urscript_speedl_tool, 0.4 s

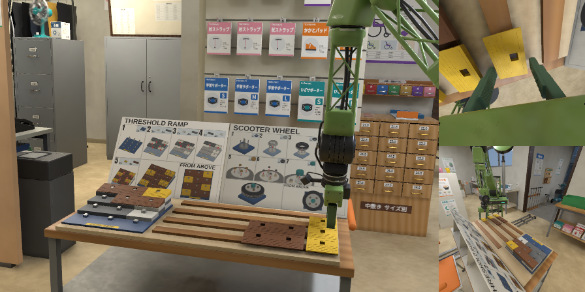R 336 450 1209, 5 98 20, 22 -21 95, 66. Base. Camera 478, 1 19 98, 100 -3 0

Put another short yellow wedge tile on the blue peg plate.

speedl(in_tool([0.000, 0.000, 0.000, 0.00, 0.00, 0.00]), a=5)
rq_move(139)
set_base([0.000, 0.000, 0.000])
